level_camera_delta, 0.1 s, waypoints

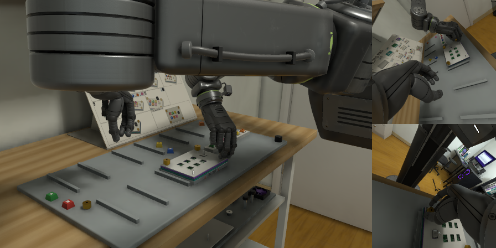R 98 311 777, 0 100 0, 45 0 -89, 15, tips 18 24 105, 19 54 105, 0 49 105, -9 34 55, -18 33 50. L -122 221 636, 0 100 0, -30 0 -95, 21, tips 13 -22 104, 20 -57 105, 5 -56 106, -8 -34 55, -18 -33 50. Base. Camera 361, 1 30 95, 100 -3 0

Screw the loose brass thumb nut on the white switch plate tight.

R500500500500500500502t488499500i508494500m508506500r500500499l501500499 L500500500500501500501t500500500i501500500m500500500r500500499l499500498 B501501499
